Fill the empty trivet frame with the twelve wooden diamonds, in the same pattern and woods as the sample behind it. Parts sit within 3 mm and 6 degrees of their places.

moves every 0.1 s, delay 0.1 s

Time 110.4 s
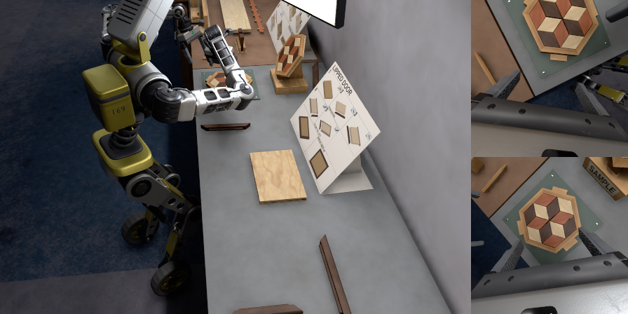C544 R488734640517590540592500460110e505713557 L458742675536591478448500414110e366695679

hold
hold
hold
hold
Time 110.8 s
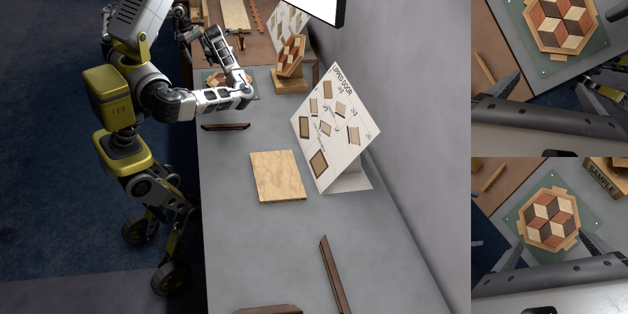C544 R488734640517590539592500460110e504713557 L458742675536591478448500414110e366695679

hold
hold
hold
hold
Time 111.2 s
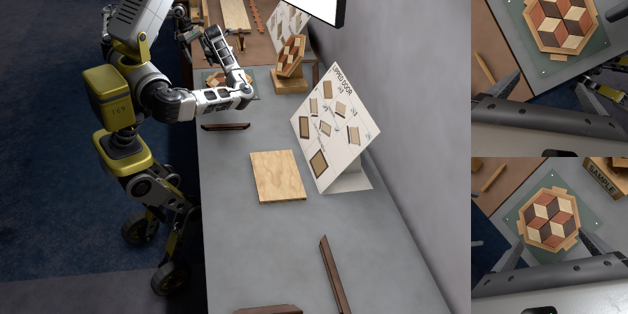C544 R488734640517590539592500460110e504713557 L458742675536591478448500414110e366695679

done
